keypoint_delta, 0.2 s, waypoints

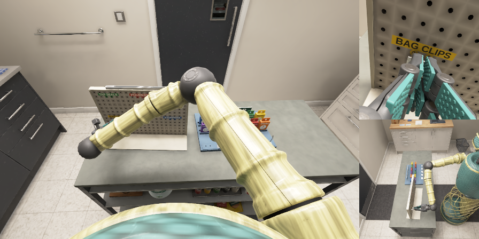R -346 637 567, 3 42 91, 100 0 -3, 3. Base. Camera 798, 0 73 69, 100 0 0

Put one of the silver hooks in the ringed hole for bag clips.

R500500501504500501495500501 B500500500
